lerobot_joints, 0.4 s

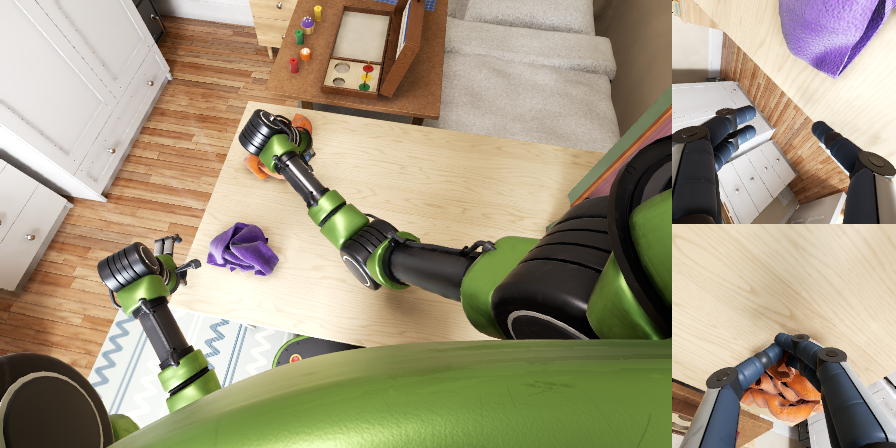R joints -27 25 76 -43 -98 -86, 611 -47 92, 13 0 -99, -31 95 -4, 0, tips 0 -9 145, 12 -1 146, -12 5 147. L joints 18 -15 118 1 -101 -18, 447 309 62, 67 0 -74, -74 0 -67, 59, tips 0 38 145, 12 -37 146, -12 -37 146. Torso joints 668. Base. Head -15 66. Camera 91 -14 850, 39 -11 -91, -26 -97 0
{"right_j1.pos": -26.7, "right_j2.pos": 25.0, "right_j3.pos": 75.7, "right_j4.pos": -43.4, "right_j5.pos": -98.4, "right_j6.pos": -86.3, "right_grip.pos": 0, "right_thumb_x.pos": 0.0, "right_thumb_y.pos": -8.6, "right_thumb_z.pos": 145.0, "right_index_x.pos": 11.5, "right_index_y.pos": -0.7, "right_index_z.pos": 146.1, "right_middle_x.pos": -11.5, "right_middle_y.pos": 4.6, "right_middle_z.pos": 147.0, "left_j1.pos": 18.2, "left_j2.pos": -15.0, "left_j3.pos": 117.6, "left_j4.pos": 0.9, "left_j5.pos": -100.6, "left_j6.pos": -18.0, "left_grip.pos": 46, "left_thumb_x.pos": 0.0, "left_thumb_y.pos": 38.5, "left_thumb_z.pos": 145.4, "left_index_x.pos": 11.5, "left_index_y.pos": -37.2, "left_index_z.pos": 146.3, "left_middle_x.pos": -11.5, "left_middle_y.pos": -37.3, "left_middle_z.pos": 146.5, "t1.pos": 667.6, "forward.pos": 0.0, "left.pos": 0.0, "turn_left.pos": 0.0, "pan.pos": -15.0, "tilt.pos": 66.0}

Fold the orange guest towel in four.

{"right_j1.pos": -26.5, "right_j2.pos": 18.5, "right_j3.pos": 91.1, "right_j4.pos": -48.7, "right_j5.pos": -103.6, "right_j6.pos": -91.5, "right_grip.pos": 0, "right_thumb_x.pos": 0.0, "right_thumb_y.pos": 19.6, "right_thumb_z.pos": 127.3, "right_index_x.pos": 11.5, "right_index_y.pos": -22.4, "right_index_z.pos": 132.6, "right_middle_x.pos": -11.5, "right_middle_y.pos": -19.1, "right_middle_z.pos": 133.7, "left_j1.pos": 18.2, "left_j2.pos": -15.0, "left_j3.pos": 117.6, "left_j4.pos": 0.9, "left_j5.pos": -100.6, "left_j6.pos": -18.0, "left_grip.pos": 47, "left_thumb_x.pos": 0.0, "left_thumb_y.pos": 38.7, "left_thumb_z.pos": 145.4, "left_index_x.pos": 11.5, "left_index_y.pos": -37.5, "left_index_z.pos": 146.4, "left_middle_x.pos": -11.5, "left_middle_y.pos": -37.6, "left_middle_z.pos": 146.5, "t1.pos": 667.6, "forward.pos": 0.0, "left.pos": 0.0, "turn_left.pos": 0.0, "pan.pos": -14.9, "tilt.pos": 66.0}
